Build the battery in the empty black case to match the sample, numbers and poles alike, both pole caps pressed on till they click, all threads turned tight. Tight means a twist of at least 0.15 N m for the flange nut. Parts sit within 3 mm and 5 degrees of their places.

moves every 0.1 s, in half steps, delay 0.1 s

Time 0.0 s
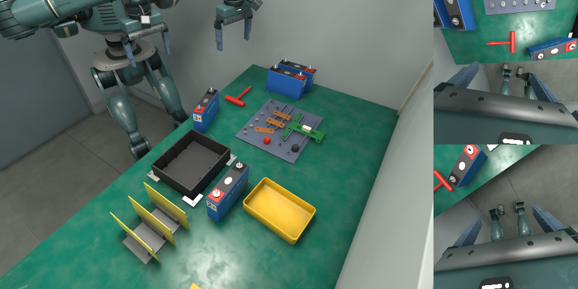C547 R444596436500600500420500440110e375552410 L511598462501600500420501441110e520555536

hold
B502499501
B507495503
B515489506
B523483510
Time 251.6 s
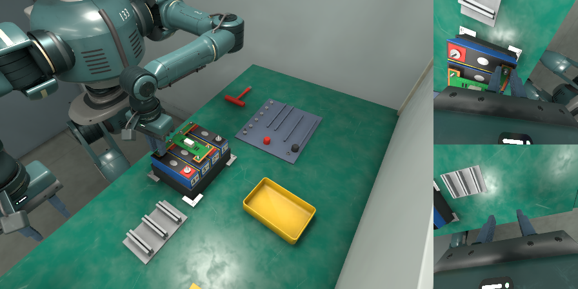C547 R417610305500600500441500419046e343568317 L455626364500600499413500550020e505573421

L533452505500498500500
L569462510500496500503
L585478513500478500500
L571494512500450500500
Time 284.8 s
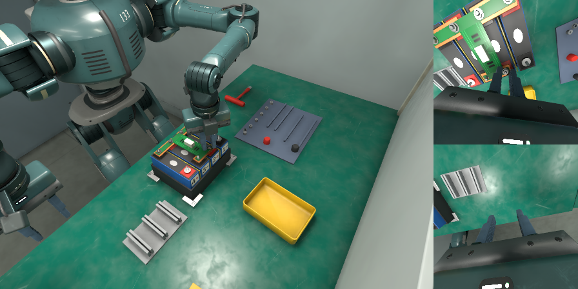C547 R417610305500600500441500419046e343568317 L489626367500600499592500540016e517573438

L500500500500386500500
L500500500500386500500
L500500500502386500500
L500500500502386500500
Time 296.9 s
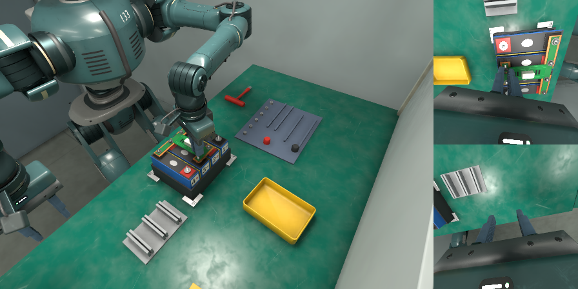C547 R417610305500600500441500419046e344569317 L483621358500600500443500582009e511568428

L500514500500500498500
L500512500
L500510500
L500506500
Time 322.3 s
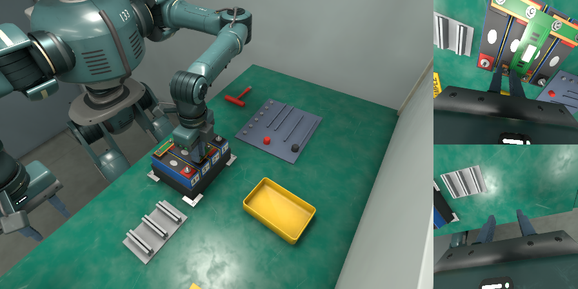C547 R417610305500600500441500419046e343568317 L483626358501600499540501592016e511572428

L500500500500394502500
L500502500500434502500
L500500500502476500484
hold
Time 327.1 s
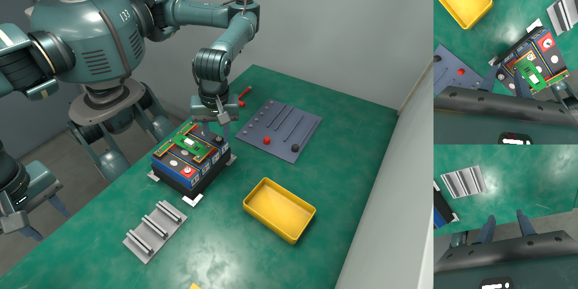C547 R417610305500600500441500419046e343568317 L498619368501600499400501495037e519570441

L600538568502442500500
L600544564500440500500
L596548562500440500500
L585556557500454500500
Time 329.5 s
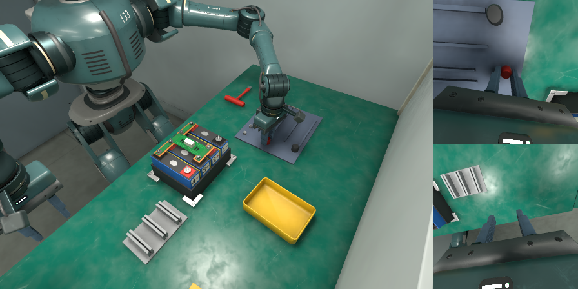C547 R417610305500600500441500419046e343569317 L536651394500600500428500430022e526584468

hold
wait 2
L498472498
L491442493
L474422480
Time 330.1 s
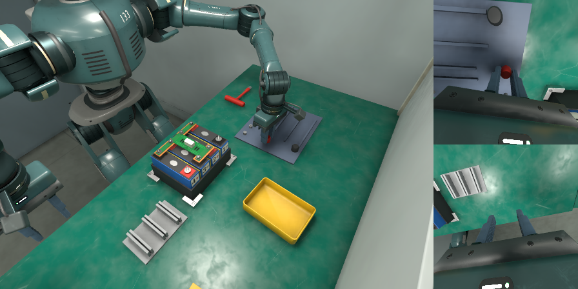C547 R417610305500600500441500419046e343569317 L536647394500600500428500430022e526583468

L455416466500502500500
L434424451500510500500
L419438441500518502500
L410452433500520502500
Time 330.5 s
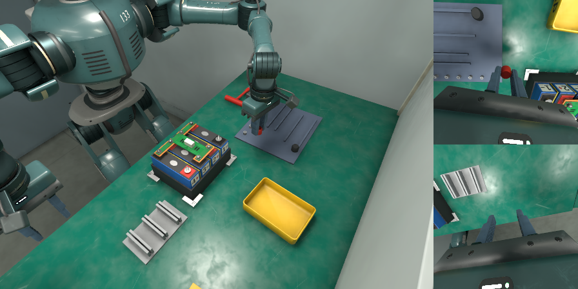C547 R417610305500600500441500419046e343569317 L524630385500600500425500434022e526576463

L408462432500518500500
L408470432500518500500
L406476430500518500500
L404478430500520500500
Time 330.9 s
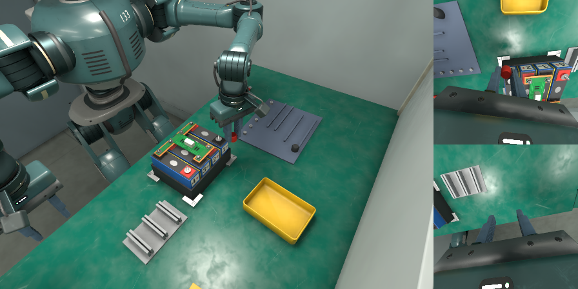C547 R417610305500600500441500419046e344569317 L504622370500600500416500446022e521572446

L404480430500520500500
L410486433498518500500
L417492439498516500500
L438504453
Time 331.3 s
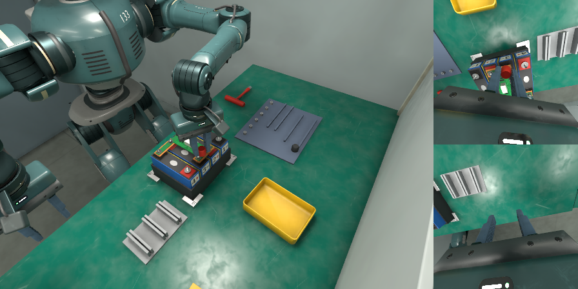C547 R417610305500600500441500419046e344569317 L483618355500600500409500458022e510570427

L459512469
L481510488
hold
L500500500
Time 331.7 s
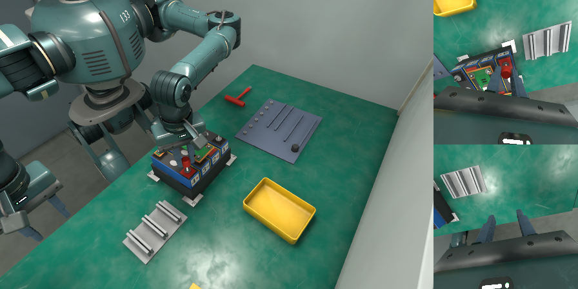C547 R417610305500600500441500419046e343569317 L475620349500600500408500460022e503570419

hold
L500502500
L500510500500502502500
L500518502
L500518502
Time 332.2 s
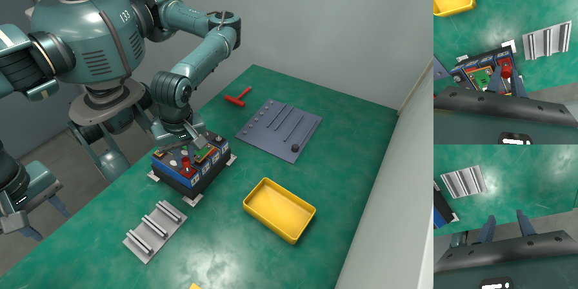C547 R417610305500600500441500419046e343569317 L475621349500600500408500461022e503571419

L500514500
L502516500
L500518500
hold
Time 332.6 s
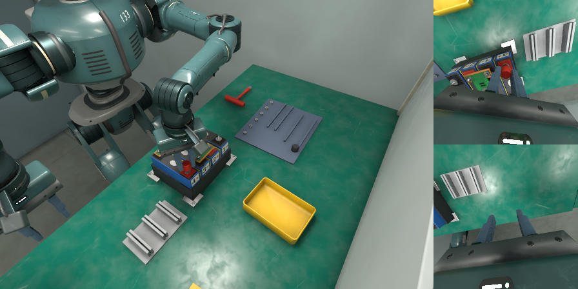C547 R417610305500600500441500419046e343569317 L475624349499600500408499461022e503573419

L500504500
L500500500
hold
L500500500
L500506500
L500512500
L500516500
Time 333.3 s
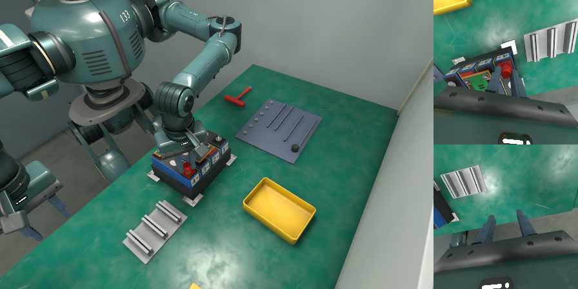C547 R417610305500600500441500419046e343569317 L475626349499600500408499461022e503574419

L500520500
hold
hold
L500510500
L500504500
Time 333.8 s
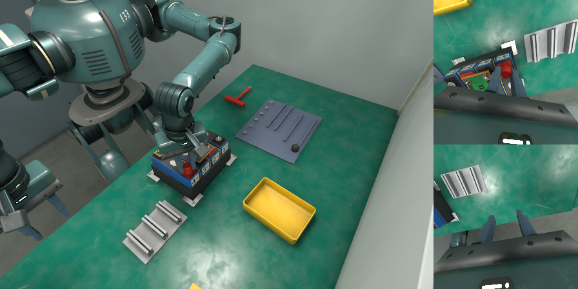C547 R417609305500600500441500419046e343569317 L475626349500600500408500461022e503574419

L500498500
L500494500
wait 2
L500496500
R500500500 L500500500500498500512
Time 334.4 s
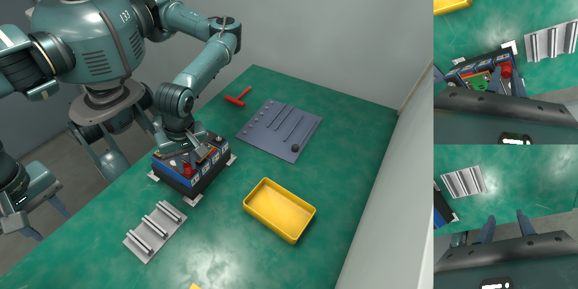C547 R417610305500600500441500419046e343569317 L475626349500600500408500461022e503574419

hold
hold
hold
L500498500
L502476500
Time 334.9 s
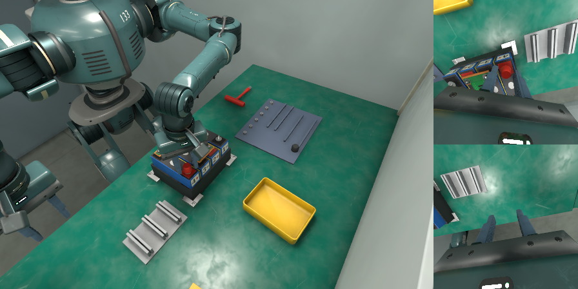C547 R417610305500600500441500419046e344569317 L476626349500600500408500460034e503573419

L508456503500498500504
L540464517500486500500
L573484532500470500500
L596504540502454502500
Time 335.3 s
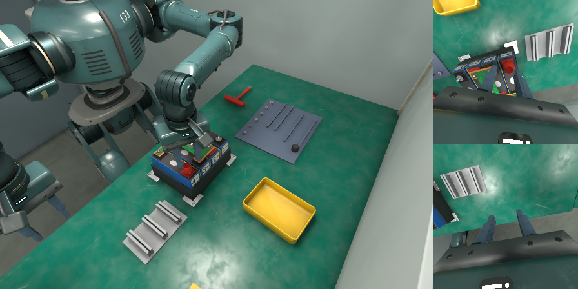C547 R416610305500600500441500419046e344569317 L479620351500600500410500456038e505570422

L604518543502444500500
L608528545500442500500e543508563
L608528547500446500500
L608528547502448500500
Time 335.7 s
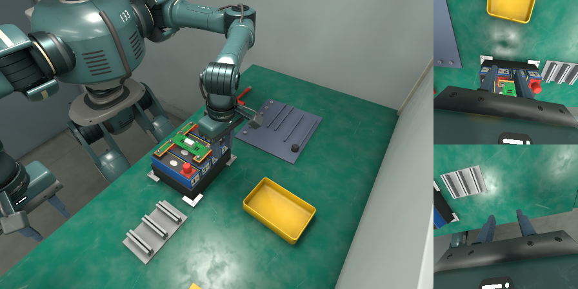C547 R417610305500600500441500419046e343569317 L502623360499600500434499425038e515571435

L608528545502448498500
L606528545500448498500
L608528545500446500500
L608528545500446500500
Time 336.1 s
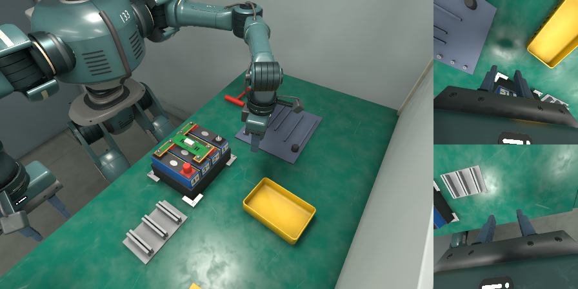C547 R417610305500600500441500419046e343569317 L526629371499600500470500405038e521574446

L608530545502444498500
L598534542502446498500
L585536537500452498500
L558536525500472498500
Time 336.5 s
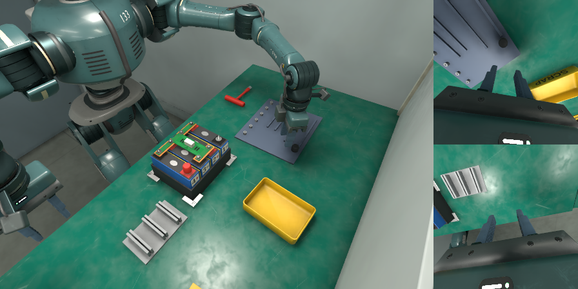C547 R417610305500600500441500419046e343569317 L549636381499600500512501401038e523577451

L533534513
L514520503
L504506502
hold
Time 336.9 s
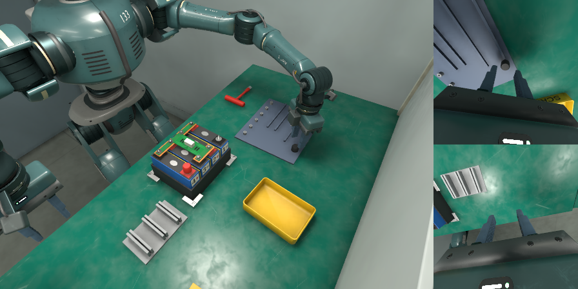C547 R417610305500600500441500419046e343569317 L558642384500600500524500403038e522581450

hold
L498518500
L498534500
L498540500
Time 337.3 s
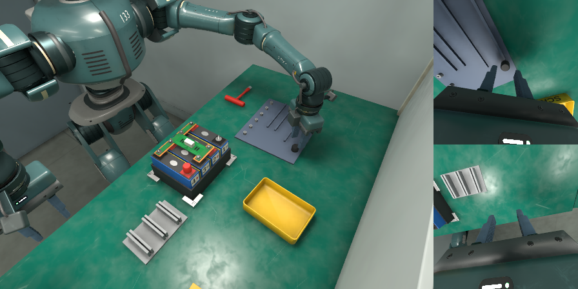C547 R417610305500600500441500419046e344569317 L558644385500600500524500403038e522581451

L498534500
L498522500
hold
L500502500
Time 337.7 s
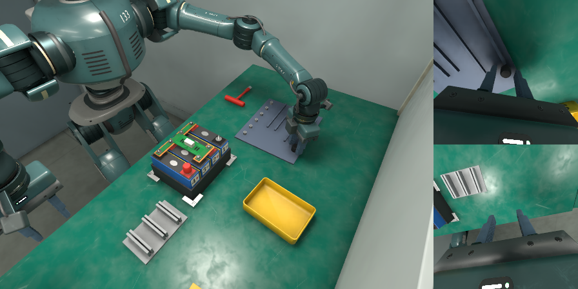C547 R417610305500600500441500419046e344569317 L558651385500600500524500403038e522585450

L500500500500500500463
hold
hold
hold
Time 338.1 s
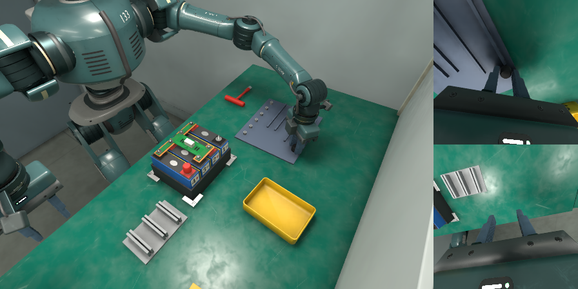C547 R417610305500600500441500419046e344569317 L557651384500600500524500403023e522585450

hold
hold
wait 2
L490480499
L474458496
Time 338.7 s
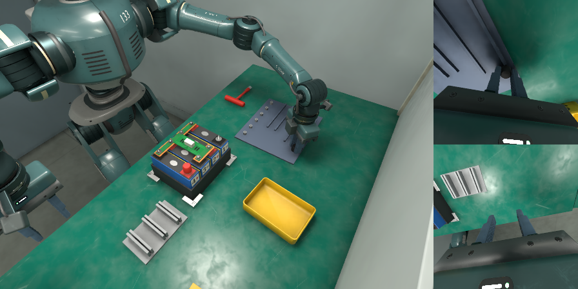C547 R417610305500600500441500419046e344569317 L557651385500600500524500403022e522585450

L447446492500510500500
L423446490500524500500
L409446488500534502500
L400448486500540502500
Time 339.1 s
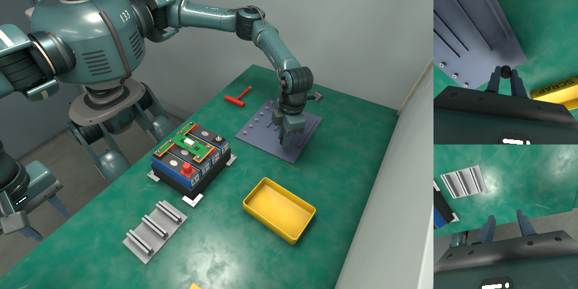C547 R417610305500600500441500419046e344569317 L544639383501600500512500401022e524580455

L399448486500540502500
L397450487500538502500
L397452487500540502500
Re502500500 L397454487500542502500e494472476
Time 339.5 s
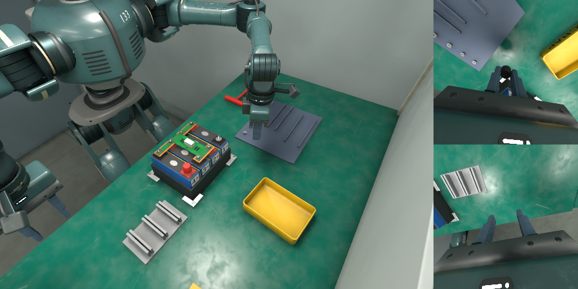C547 R417610305500600500441500419046e344569317 L524629380501600500485500401022e524575456

L400458486500540502500
L409466488500536502500
L429482492500522502500
L455496496
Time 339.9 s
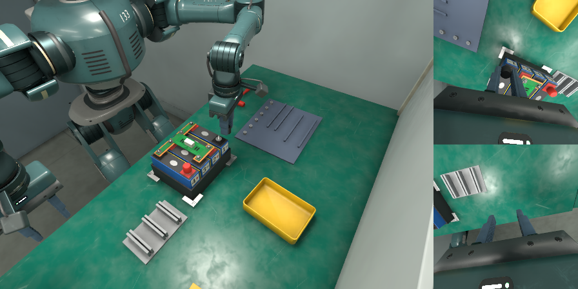C547 R417610305500600500441500419046e344569317 L502620377500600500457500410022e522570450

L478502498
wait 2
L500500500
L500502500
L500510498502500498500
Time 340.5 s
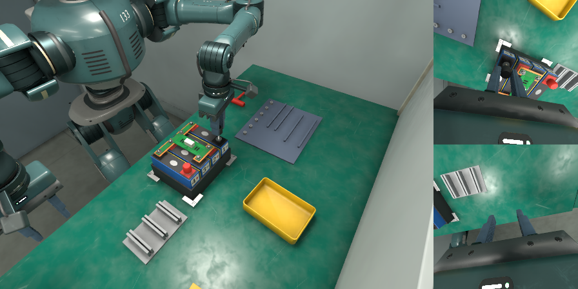C547 R417610305500600500441500419046e344569317 L496620377500600500454500411022e522569448

L500520498
L500520500
L500516500
L500516500
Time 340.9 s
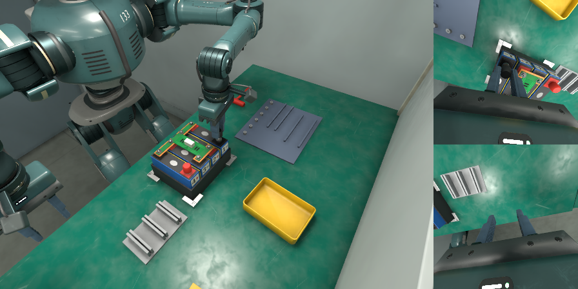C547 R417610305500600500441500419046e344569317 L496622376500600501454501411022e521571447

L500516500
L500510500
hold
hold
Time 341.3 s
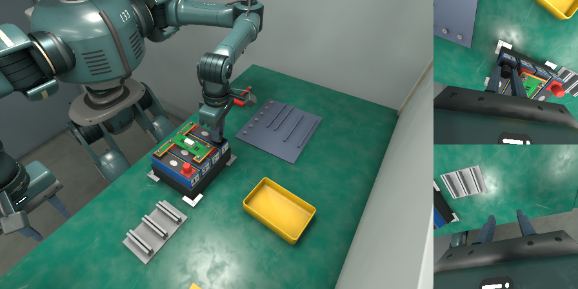C547 R417610305500600500441500419046e344569317 L496626376500600501454501411022e522572447

L500508500
L500514500
L500518500
L500520500
L502520500
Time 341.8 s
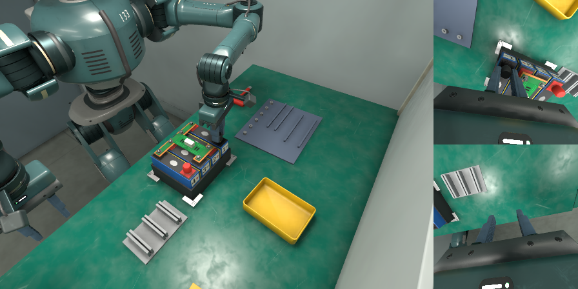C547 R417609305500600500441500419046e344569317 L496626376501600500454500411022e522573447

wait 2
L500512500
L500504500
L500498500
L502496500
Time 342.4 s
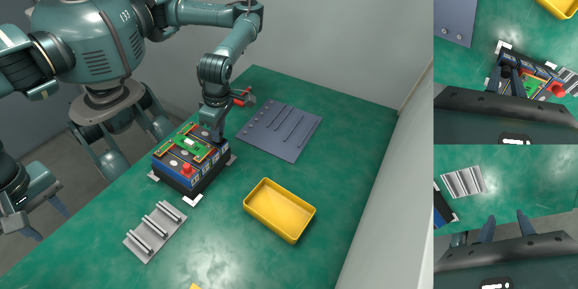C547 R417610305500600500441500419046e344569317 L496626376501600500454501411022e522573447

L502494500
hold
hold
L500498500
L500500500500500500511
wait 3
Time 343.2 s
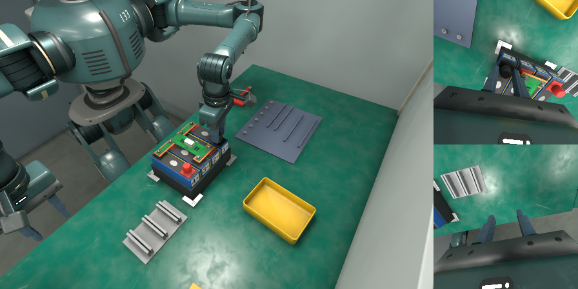C547 R417609305500600500441500419046e344569317 L496626376500600500454500411033e522573447

L500498500
L500480500
L500456500
L500436498
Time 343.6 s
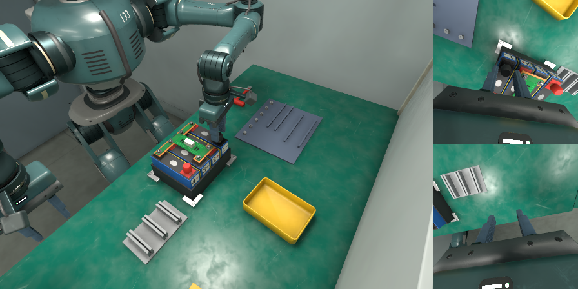C547 R417610305500600500441500419046e344569317 L496624376500600500454500411033e522572447

L498424500
L492420505
L485422509
L469432519
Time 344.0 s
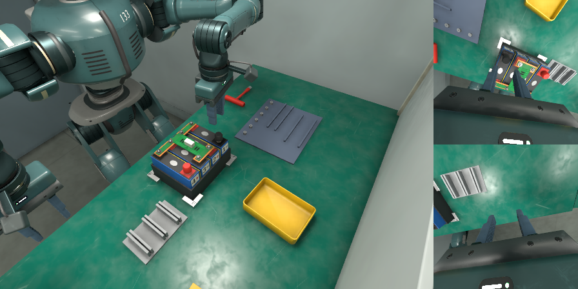C547 R417610305500600500441500419046e344569317 L496608377500600500454500411033e521564447

L458442528
L462458527
L472476520
L485490511
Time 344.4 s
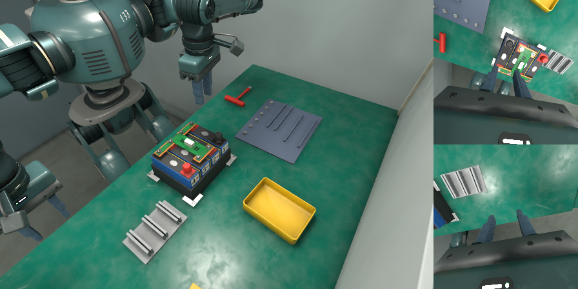C547 R417610305500600500441500419046e344569317 L487595382501600500454500411033e520558448

hold
L498500500
hold
hold
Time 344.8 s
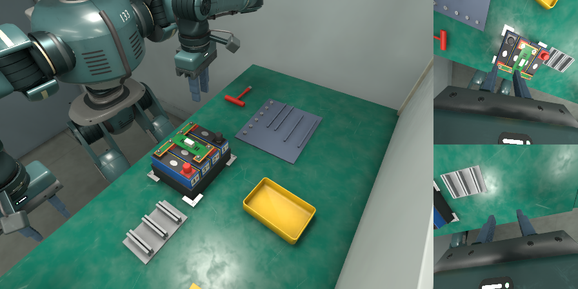C547 R417610305500600500441500419046e344569317 L486594383501600500454500411033e520557448

hold
hold
hold
hold
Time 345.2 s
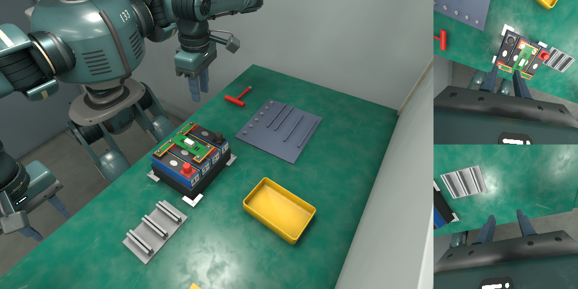C547 R417610305500600500441500419046e344569317 L486594383500600500454500411033e520557448

done
